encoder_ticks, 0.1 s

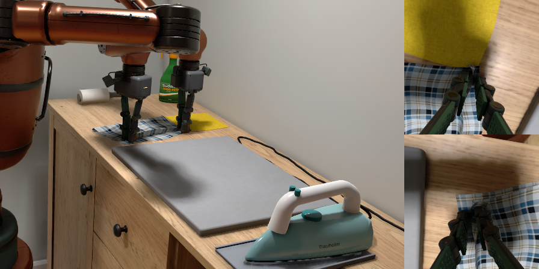R joints 87 56 -90 134 81 -74 73, 446 -105 842, -1 0 -100, -40 91 1, 14. L joints 109 18 -108 74 116 -61 70, 643 -71 842, 0 0 -100, 3 -100 0, 14. Torso joints 349. Camera -244 -1626 1431, 50 81 -32, 86 -49 10
3043,2680,1026,3569,2969,1211,2880,14,3287,2248,814,2887,3364,1354,2841,14,349

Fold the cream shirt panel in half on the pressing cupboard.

3042,2681,1023,3570,2961,1209,2882,20,3285,2243,816,2879,3364,1351,2838,20,349
